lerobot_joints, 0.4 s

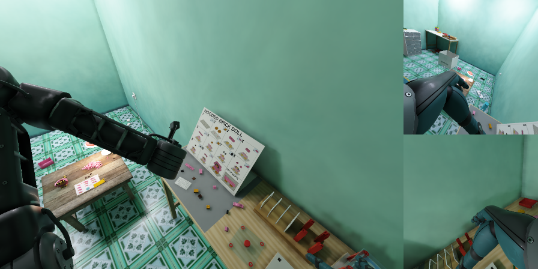R joints 29 27 -42 131 1 -91 112, 523 -66 1058, 50 57 -65, 72 -69 -5, 96, tips 15 -12 123, 21 106 124, 4 106 125, -13 107 122. L joints -4 118 -1 143 65 -105 -158, 373 476 1125, 62 43 -65, 62 -78 8, 72, tips 15 12 123, 16 -105 124, 6 -43 74, -10 -40 66. Torso joints 368. Base. Head 51 41. Camera 214 65 1541, 48 58 -66, 77 -64 0
{"right_j1.pos": 28.7, "right_j2.pos": 27.3, "right_j3.pos": -42.2, "right_j4.pos": 131.2, "right_j5.pos": 0.9, "right_j6.pos": -91.0, "right_j7.pos": 112.4, "right_grip.pos": 100, "right_thumb_x.pos": 14.9, "right_thumb_y.pos": -12.0, "right_thumb_z.pos": 123.1, "right_index_x.pos": 21.1, "right_index_y.pos": 105.6, "right_index_z.pos": 124.2, "right_middle_x.pos": 3.9, "right_middle_y.pos": 106.3, "right_middle_z.pos": 125.3, "right_ring_x.pos": -12.6, "right_ring_y.pos": 106.7, "right_ring_z.pos": 121.6, "left_j1.pos": -4.0, "left_j2.pos": 117.8, "left_j3.pos": -0.6, "left_j4.pos": 143.1, "left_j5.pos": 64.5, "left_j6.pos": -105.2, "left_j7.pos": -158.2, "left_grip.pos": 75, "left_thumb_x.pos": 15.1, "left_thumb_y.pos": 12.3, "left_thumb_z.pos": 123.0, "left_index_x.pos": 15.6, "left_index_y.pos": -105.5, "left_index_z.pos": 123.8, "left_middle_x.pos": 5.9, "left_middle_y.pos": -43.5, "left_middle_z.pos": 74.2, "left_ring_x.pos": -9.7, "left_ring_y.pos": -40.5, "left_ring_z.pos": 66.2, "t1.pos": 367.9, "forward.pos": 0.0, "left.pos": 0.0, "turn_left.pos": 0.0, "pan.pos": 50.5, "tilt.pos": 41.3}

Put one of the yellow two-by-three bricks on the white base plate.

{"right_j1.pos": 28.5, "right_j2.pos": 27.4, "right_j3.pos": -42.4, "right_j4.pos": 131.5, "right_j5.pos": 0.8, "right_j6.pos": -91.2, "right_j7.pos": 112.6, "right_grip.pos": 100, "right_thumb_x.pos": 14.9, "right_thumb_y.pos": -12.0, "right_thumb_z.pos": 123.1, "right_index_x.pos": 21.1, "right_index_y.pos": 105.6, "right_index_z.pos": 124.2, "right_middle_x.pos": 3.9, "right_middle_y.pos": 106.3, "right_middle_z.pos": 125.3, "right_ring_x.pos": -12.6, "right_ring_y.pos": 106.7, "right_ring_z.pos": 121.6, "left_j1.pos": -3.3, "left_j2.pos": 117.7, "left_j3.pos": -1.4, "left_j4.pos": 143.4, "left_j5.pos": 64.4, "left_j6.pos": -105.3, "left_j7.pos": -158.2, "left_grip.pos": 75, "left_thumb_x.pos": 15.0, "left_thumb_y.pos": 11.9, "left_thumb_z.pos": 123.1, "left_index_x.pos": 15.7, "left_index_y.pos": -105.6, "left_index_z.pos": 124.2, "left_middle_x.pos": 5.9, "left_middle_y.pos": -43.4, "left_middle_z.pos": 74.1, "left_ring_x.pos": -9.7, "left_ring_y.pos": -40.5, "left_ring_z.pos": 66.1, "t1.pos": 367.9, "forward.pos": 44.2, "left.pos": -1.0, "turn_left.pos": 0.1, "pan.pos": 50.5, "tilt.pos": 41.3}
